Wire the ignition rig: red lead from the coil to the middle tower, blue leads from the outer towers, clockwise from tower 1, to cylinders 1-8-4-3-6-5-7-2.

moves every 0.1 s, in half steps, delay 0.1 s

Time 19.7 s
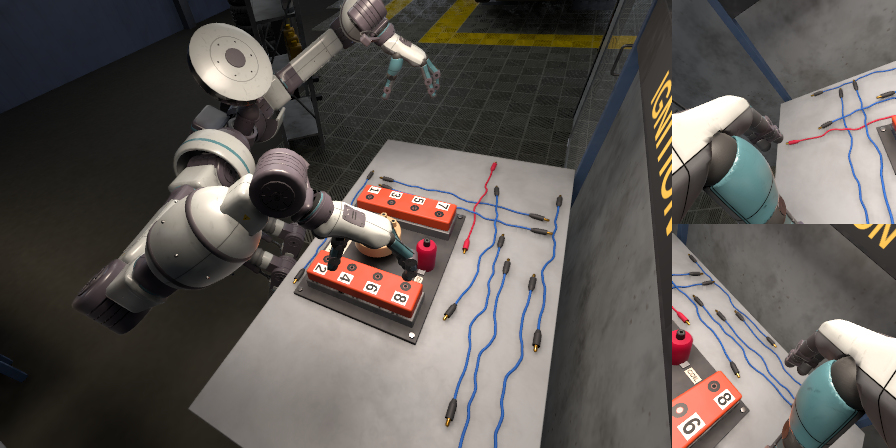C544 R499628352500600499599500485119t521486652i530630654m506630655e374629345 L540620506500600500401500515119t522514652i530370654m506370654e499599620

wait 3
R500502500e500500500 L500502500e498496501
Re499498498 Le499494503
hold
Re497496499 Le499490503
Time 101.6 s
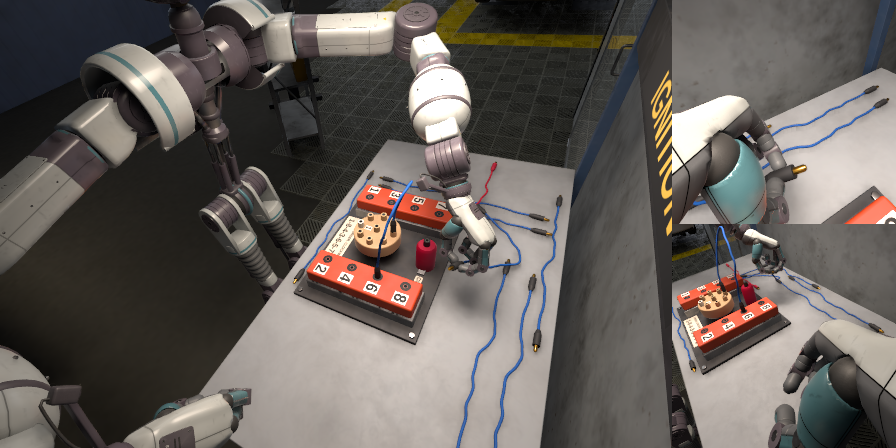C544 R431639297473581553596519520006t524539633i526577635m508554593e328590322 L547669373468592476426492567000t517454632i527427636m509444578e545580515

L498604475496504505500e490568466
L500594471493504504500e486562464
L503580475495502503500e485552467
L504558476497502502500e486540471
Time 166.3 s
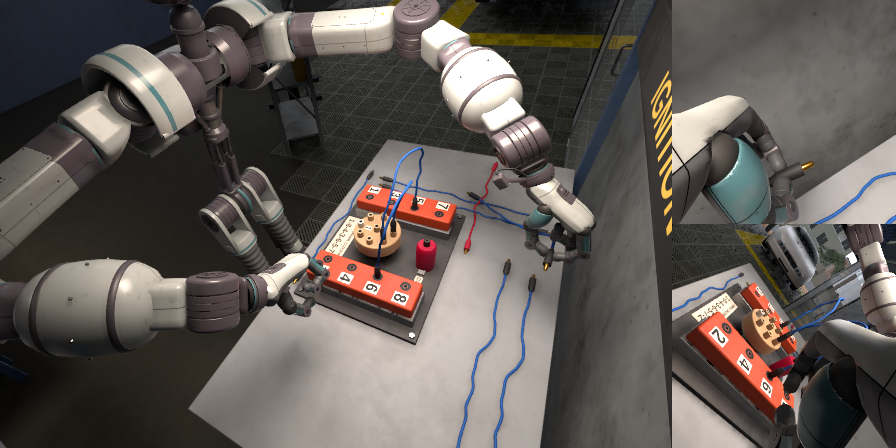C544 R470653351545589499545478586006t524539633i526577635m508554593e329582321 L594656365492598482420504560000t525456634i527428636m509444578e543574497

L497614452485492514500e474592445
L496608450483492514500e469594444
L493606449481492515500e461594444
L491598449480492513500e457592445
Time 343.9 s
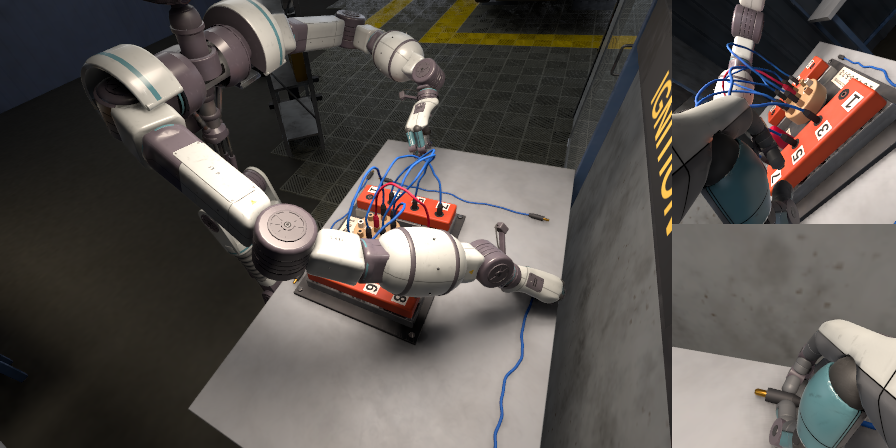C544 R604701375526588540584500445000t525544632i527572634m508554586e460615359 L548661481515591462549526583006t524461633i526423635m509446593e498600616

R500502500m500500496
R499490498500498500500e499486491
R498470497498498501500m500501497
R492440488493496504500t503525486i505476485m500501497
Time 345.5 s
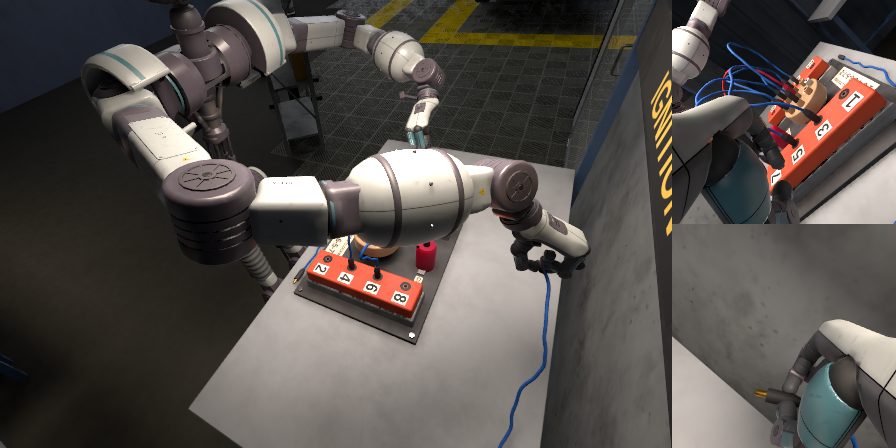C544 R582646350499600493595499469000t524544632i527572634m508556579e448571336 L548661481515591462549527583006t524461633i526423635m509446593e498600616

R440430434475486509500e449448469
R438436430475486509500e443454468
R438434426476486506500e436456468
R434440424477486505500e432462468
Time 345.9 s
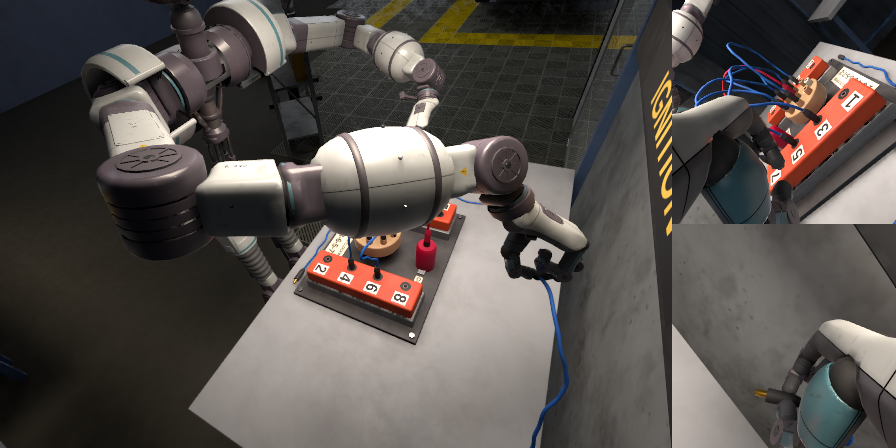C544 R570631336495596474598499479000t524544632i527572634m508556579e437559330 L548661481515591462549527583006t524461633i526423635m509446593e498600616

R431444423477486505500t504524485i505476485m500500499e427466469
R431442423477486505500t503521488i504480488m500501497e424470471
R431446423479486504500t503517491i503483491e422476472
R430446429481488503500t502513493i502486493e422478475
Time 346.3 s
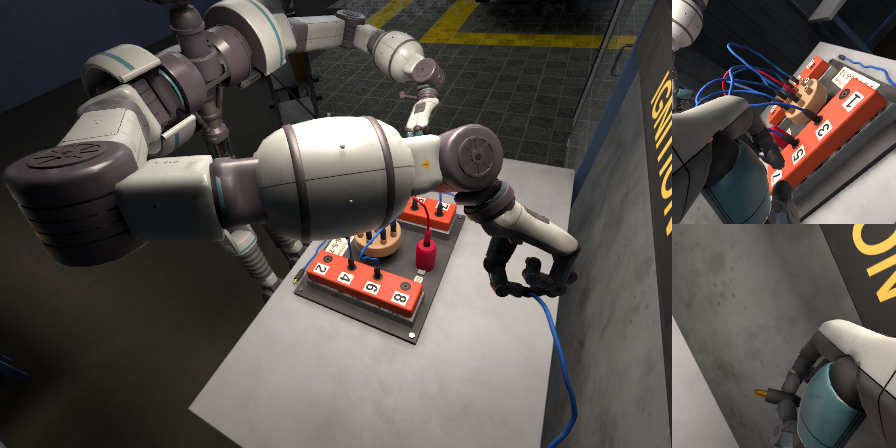C544 R556619320496591458599500489000t525544632i527572635m508556578e422552323 L548661480515591462549527583006t524461633i526423635m509446593e498600616

R429444441482492502500t502512494i499488494m500500501e421478477
R427442457487498502500i496489494e424480482
R425444472489502502500t504513493m500499502e429482486
R422440491496508501500t504516491i503486492e431480490
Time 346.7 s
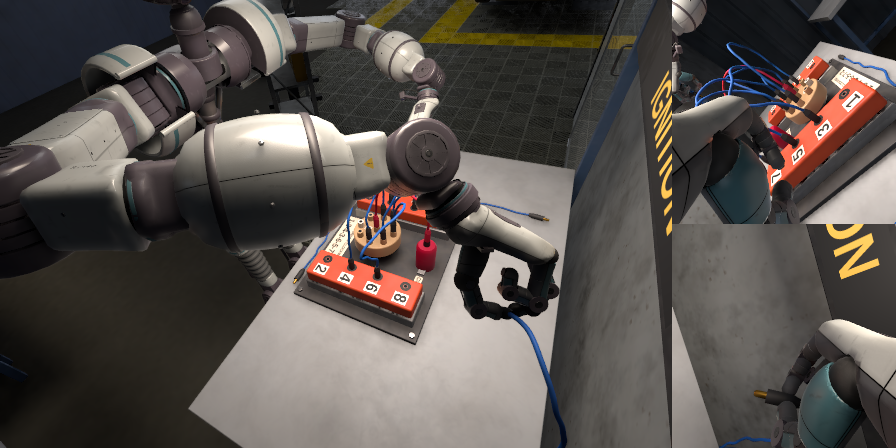C544 R539605306498584446600500495001t524543633i527572635m508557577e401547317 L548661480515591462549527583006t524461633i526423635m509446593e498599616

R421444506501514502500t504519490i503483491e438480493
R418444525506522501500t504522488i504481489e445480495
R418442539510526501500t505525485i503478486e451480498
R417446552512528500500t506527483i501476484e455478501
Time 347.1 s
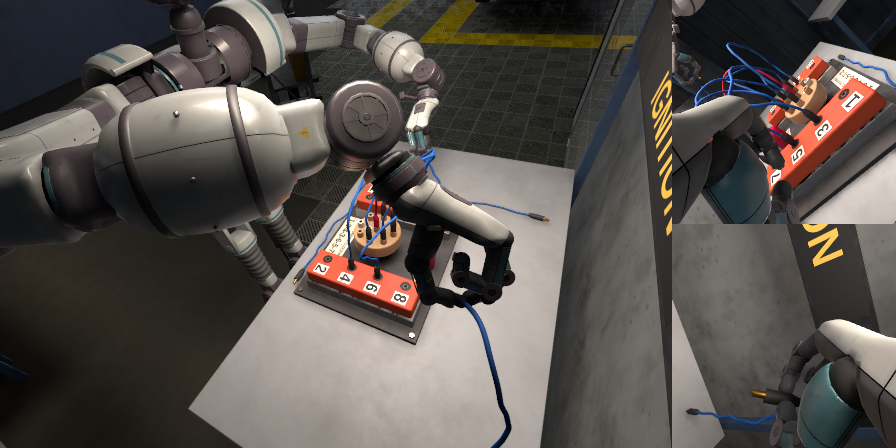C544 R524595307493584446599499487000t524543633i532571635m508556578e390544316 L548661480515591462549527583006t524461633i526423635m509446593e498600616

R415450560513530498500t506528482i504475483e459478503
R414458566513532498500e463484502
R415462567515534497500e466484503
R417474571515534497500e471488502
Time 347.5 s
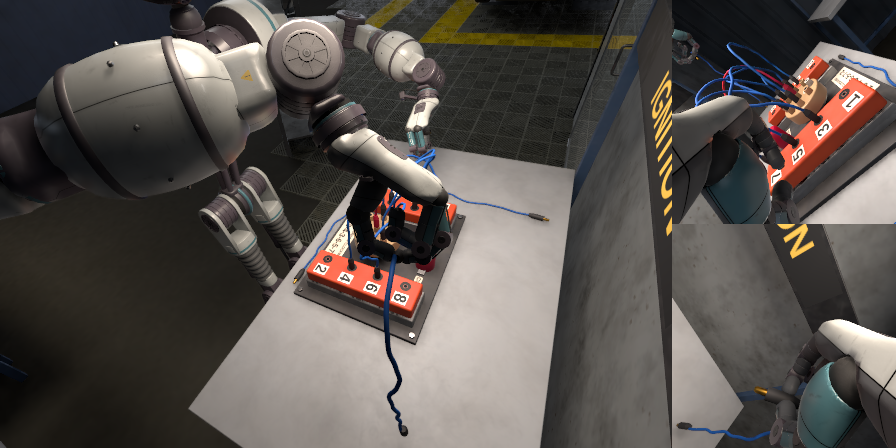C544 R506585319486589456594499467000t525544632i527572635m508556578e380541316 L548660481515591462549527583006t524461633i526423635m509446593e498599616

R416478573514532496500e469488504
R416482576513532494500e469490504
R416492581513532494500e476492504
R420502578511532495500e479494501
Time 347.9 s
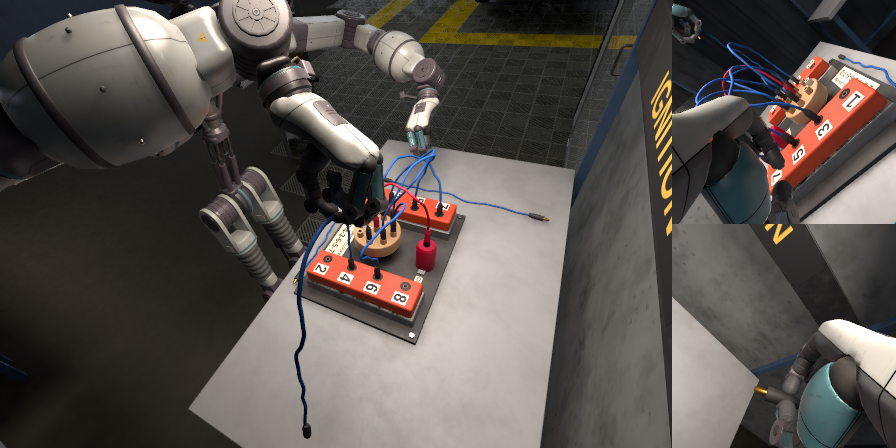C544 R488580334482593469585499447000t525544632i527572635m508556578e372539316 L548661480515591462549527583006t524461633i526423635m509446593e498600615

R428514576511528495500e488496503
R439534564509524496500e490504499
R450548552508520497500
R464562540506516498500
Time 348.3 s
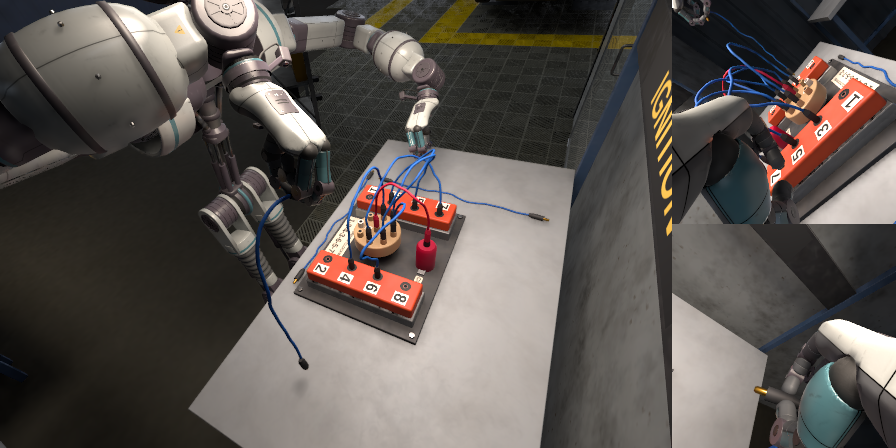C544 R473583350482596479573499432000t525544632i527572635m508556578e367539316 L548661481515591462549527583006t524461633i526423635m509446593e498600616

R478566536503510501500
R496562534496502505500
R512548537490494511500e567482504
R529522548482486516500t505527483i505476484e597456513
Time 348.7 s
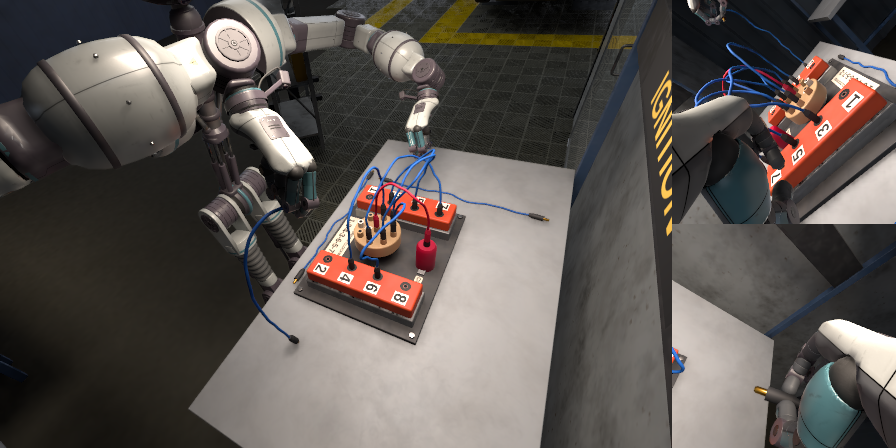C544 R467596358481596481568499427000t525544632i527572635m508556578e370542315 L548661480515591462549526583006t524461633i526423635m509446593e499600616

R538498559476482518500t505523486i504479487e618428531
R542482568473480520500t504520489i503482490m500500499e623390554
R541474571473480520500t504516491i503486492e622368581
R540470572470480520500t503514492i501488493e616364599
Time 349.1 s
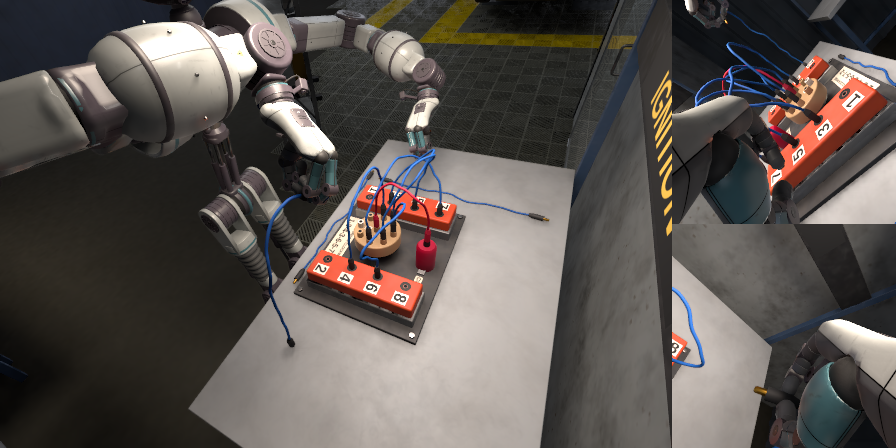C544 R474597368472589464576497435000t525544632i528572635m508556578e393528321 L548661480515591462549526583006t524461633i526423635m509446593e498600616

R539472570469480518500t503517490i500484491e612386603
R537476569470480517500t503520488i501482489m500500501e600394614
R536482567474480515500i504482490e590412616
R533488569477476512500t503516491i503486492m500501500e577432607
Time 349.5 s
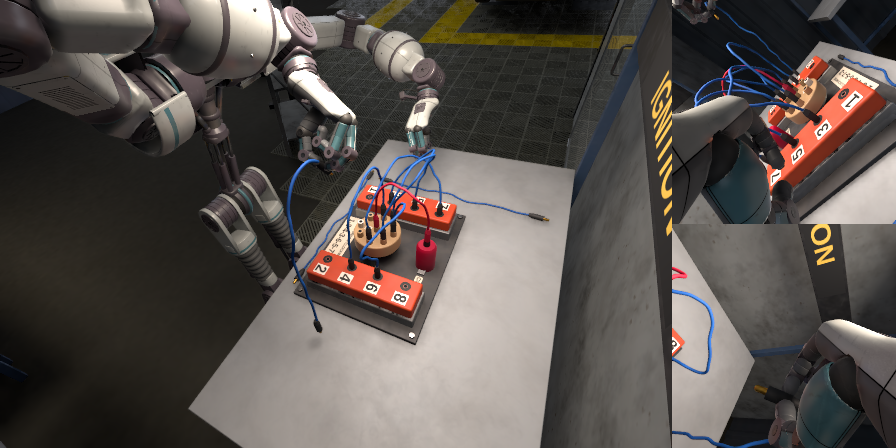C544 R482591382468574441585496448000t526544632i527572635m508556577e416503343 L548661481515591462549526583006t524461633i526423635m509446593e498600615

R527504571482474512500t502514493i502488494e568444604
R522518571487472513500t502513494i502489495e560460589
R521528572492470513500t502514493i502488494m500499501e560486566
R518548572498466516500t503517491i503485492e562514541
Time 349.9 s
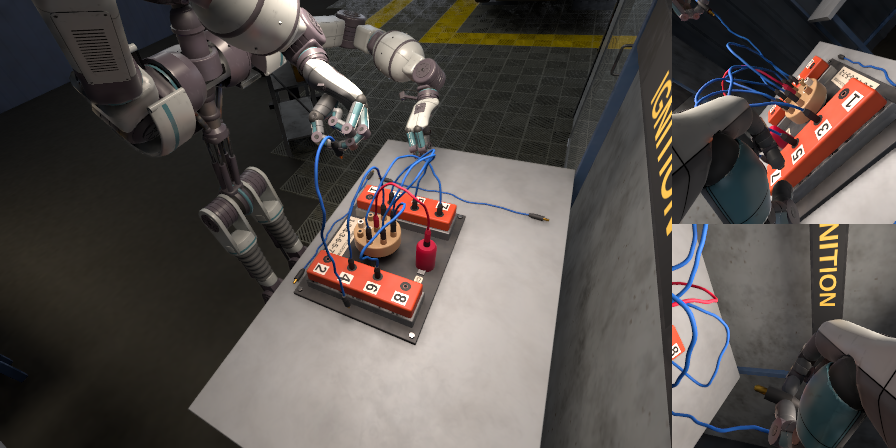C544 R488590396474562426594497465000t526544632i527572635m508557577e431490365 L548660480516591462549526583006t524461633i526423635m509446593e498599615

R514556570503464515500t503520488i504482489e553518527
R513564568504462514500t504523486i505479487e559540514
R510570567503462512500t504526484i505477485e565552508
R510578560499462510500t505528482i506475483e570552519
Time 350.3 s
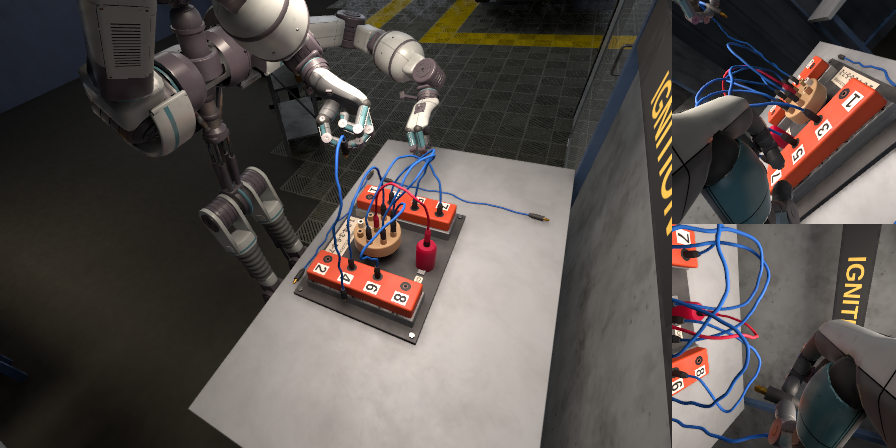C544 R492601411487559420599507489000t526544632i527572635m508556578e444494373 L548661480515591462549526583006t524461633i526423635m509446593e498600615

R512584552496464505500e571548535
R514596541493464497500t505529482i506473483e577556545
R515598531492464488500e578560554
R513606520491466482500e585582554
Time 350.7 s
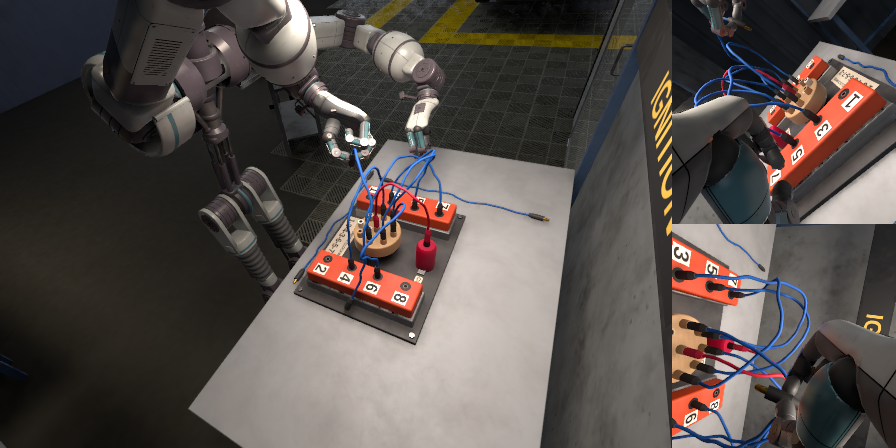C544 R496618422506556417598511515000t526544632i527572635m508556578e460505381 L548660480516591462549526583006t524461633i526423635m509446593e498599616

R514608515490466478500e586622525
R515608512492466477500e574660490
R514610510493468478500e560680468
R512594507494474480500e538664463
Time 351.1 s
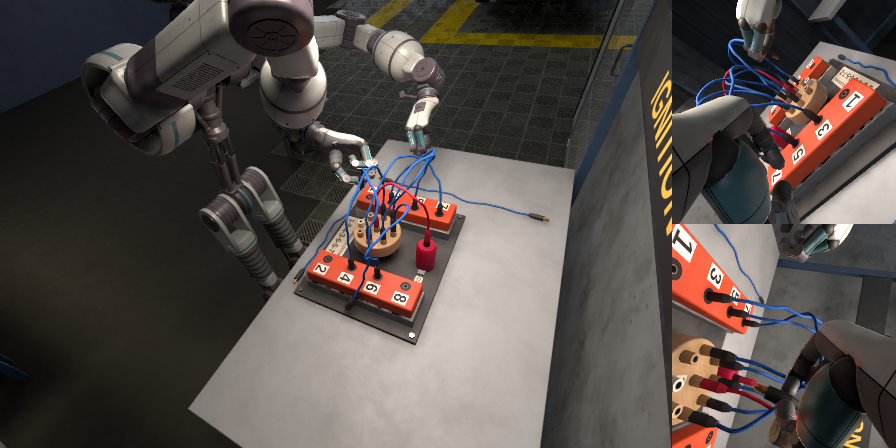C544 R500640426533547418593500537000t526544633i527572635m508556578e477528387 L548661481515591462549526583006t524461633i526423635m509446593e498600615

R510572505495480482500e517630467
R505542504497486488500e505576478
hold
R499502498
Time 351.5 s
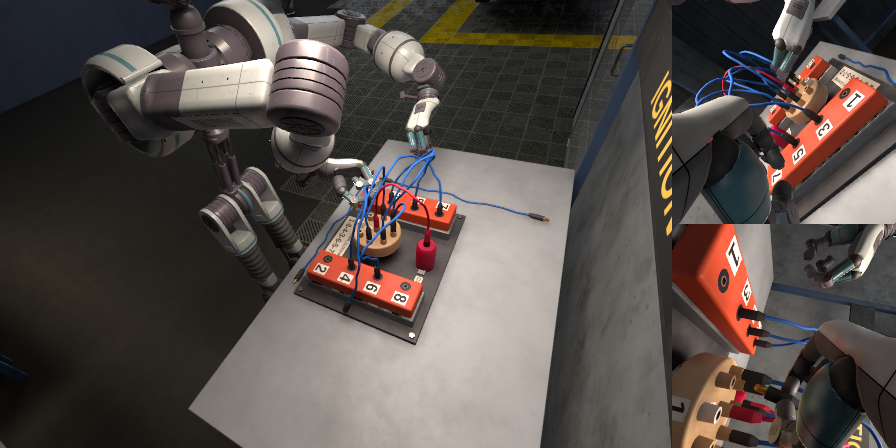C544 R503655428550539422586491551000t526544633i527572635m508556578e482555381 L548661480515591462549526583006t524461633i526423635m509446593e498599616

Rt504527483i506475484
Rt503523486i505478487m500501498
Rt503520489i504482490m500501497
Rt502516491i503485492
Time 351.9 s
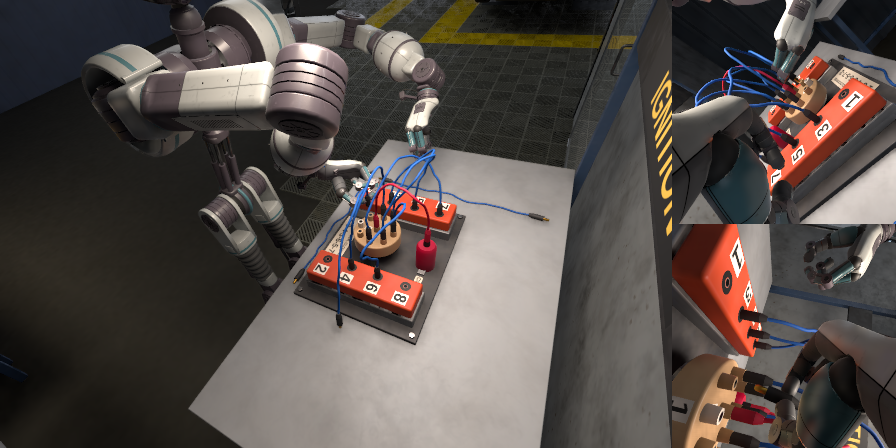C544 R503656428551538423585491552000t526544633i527572635m508556578e482556380 L548661481515591462549527583006t524461633i526423635m509446593e498600616

R501500497t502514493i503487494m501500500
hold
hold
Ri501487493m500500502
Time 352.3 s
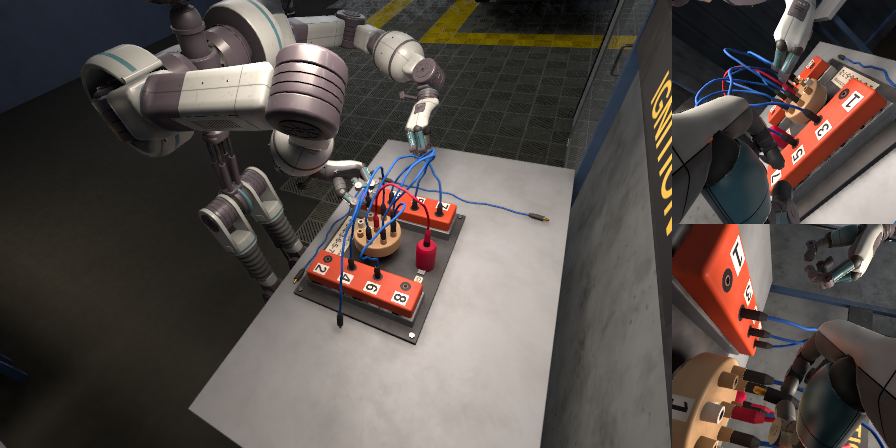C544 R503656427551538423585491552000t526543633i529572636m509557576e482556380 L548661481515591462549527583006t524461633i526423635m509446593e498600616

hold
hold
hold
hold
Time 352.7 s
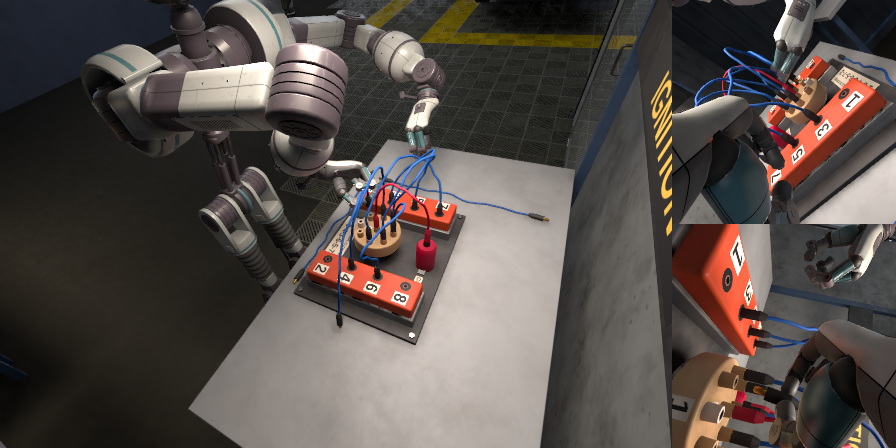C544 R503656427551538423585491552000t526543633i527572636m509557578e482556380 L548661481515591462549526583006t524461633i526423635m509446593e498600616

hold
hold
R501506504494502499500e506516506
R502514506488502500500e508534509
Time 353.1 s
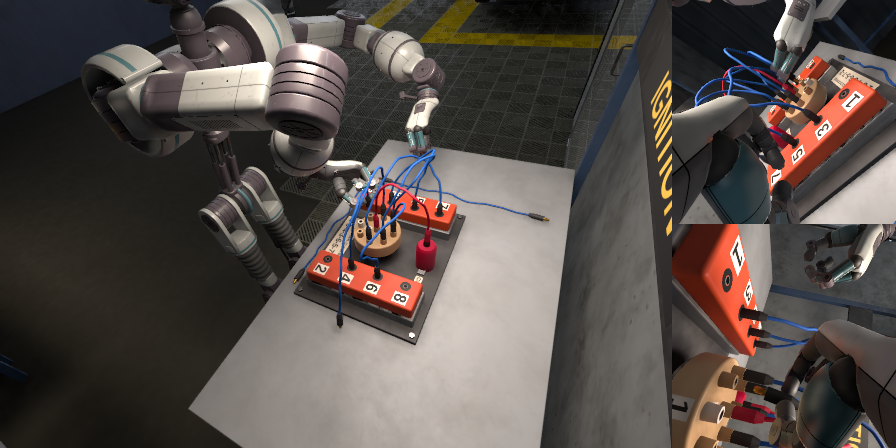C544 R503656427551538423585491552000t526543633i527572636m509557578e482556380 L548661481515591462549526583006t524461633i526423635m509446593e498600616

R503520508487500502500e509542511
R503522508488500500500e507542507
R501522504493500500500e502542499
R501520502e498538489
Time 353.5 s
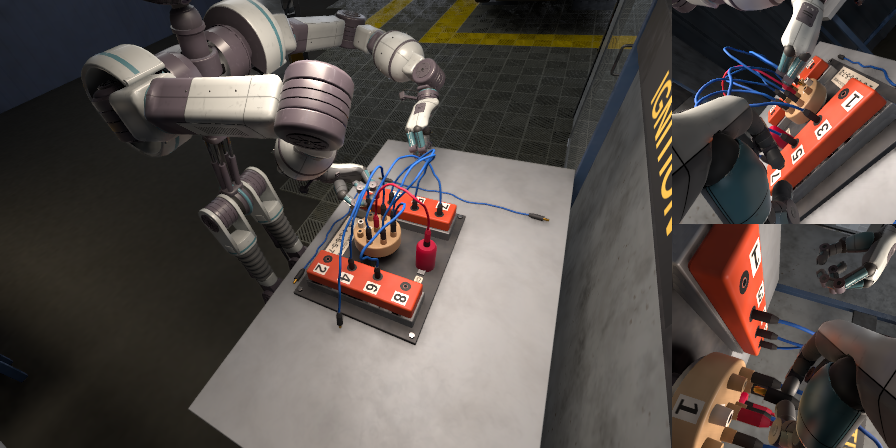C544 R504659428550532419586496551000t526543633i527572636m509557578e483563382 L548661481515591462549526583006t524461633i526423635m509446593e498600616

R499516498e494532483
R499510498e492526481
Re492514488
hold
